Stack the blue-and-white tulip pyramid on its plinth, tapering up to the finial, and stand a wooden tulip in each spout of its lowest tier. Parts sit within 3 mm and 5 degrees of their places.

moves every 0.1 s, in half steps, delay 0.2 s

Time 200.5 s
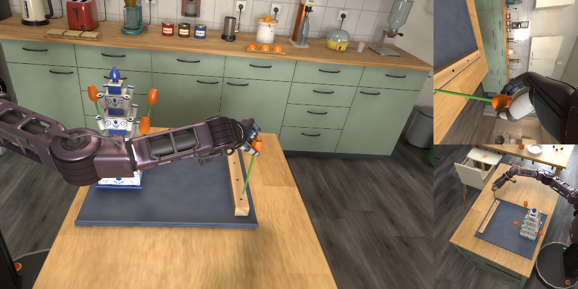C533 R536609423570568522490480597025t513521604i520559605m505560605r492534549l482533545e447589372

hold
hold
R456492486501486496500
R416488474501472492500r499501499l500501499
R390484464500464487500e438506405
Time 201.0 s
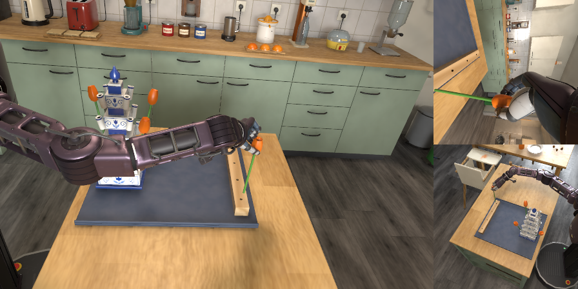C533 R536609423570568522490480597025t513521604i520559605m505560605r492535548l482534544e447589373

R386482467500464487500e441496417
R389484473500462489500
R389484479499460491500
R388484481499460491500
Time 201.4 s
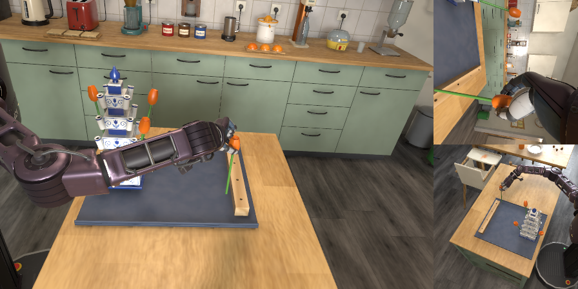C533 R518606418569563536469481593025t513521604i520559605m505560605r491536547l482535543e437589356

R388484485502460490500
R390484488502460490500
R390482492500460489500
R388482498500460489500
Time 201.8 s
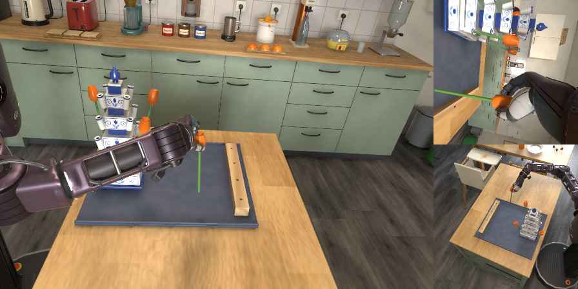C533 R497603414562558552446484582025t513521604i520559605m505560605r491536547l482535543e425588345

R389484502500460489500
R390484505502460490500
R390484509500460489500
R391484514499460491500
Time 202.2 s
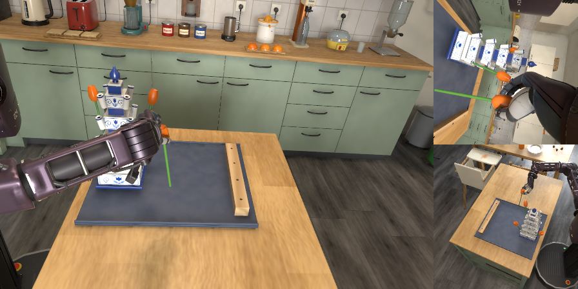C533 R475600413551554567425489566025t513521604i520559605m505560605r491536547l482535543e415584338

R391484518499460491500
R394484521502460490500
R393484525502460490500
R394484530500460489500
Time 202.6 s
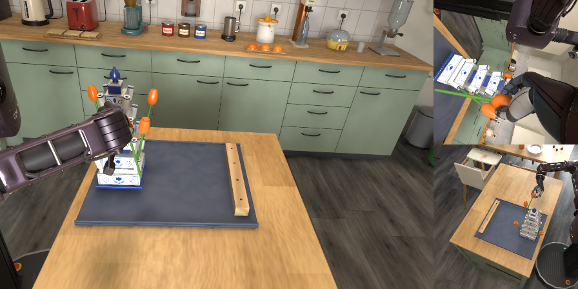C533 R453596415536551578410495544025t513521604i520559605m505560605r491536547l482535543e407580334

R397482533500462489500
R407484532499466491500
R418488532500470494500
R432492531500474494500
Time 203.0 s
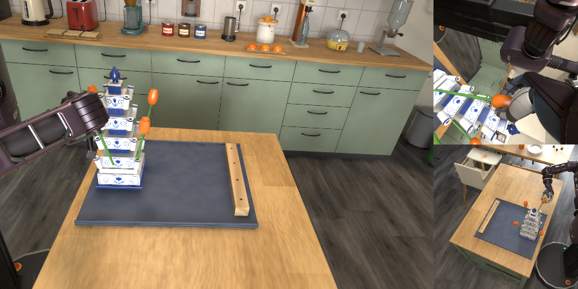C533 R432593420519549585402503520025t513521604i520559605m505560605r491536547l482535543e403579333

R443496528500476494500
R467500520
R487504512
R500506506
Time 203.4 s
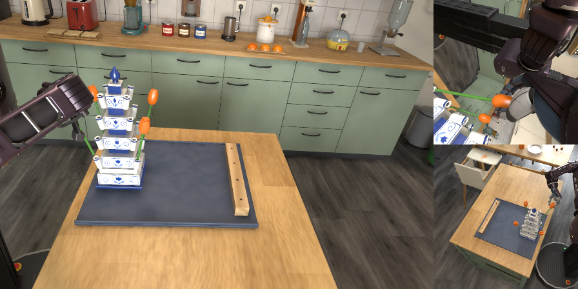C533 R418591425506548587400508502025t513521604i520559605m505560605r491536547l482535543e406579333

hold
hold
hold
hold
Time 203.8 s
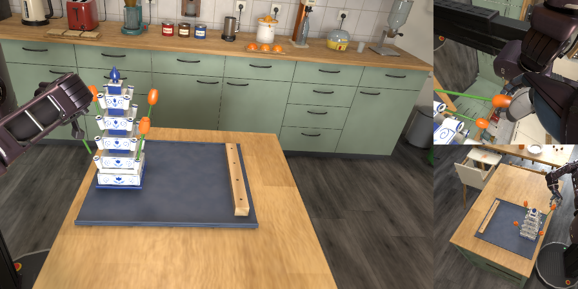C533 R416592426503548588400508500025t513521604i520559605m505560605r491536547l482535543e407580334

hold
R501502504
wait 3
R507508505
R515514505
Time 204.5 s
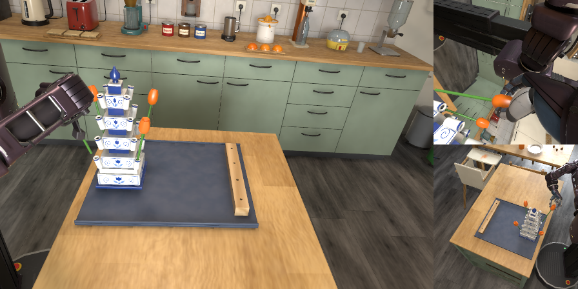C533 R417593427503548588400508500025t513521604i520559605m505560605r491536547l482535543e408580334

R515518505
R509514505
R502510505
R501508504
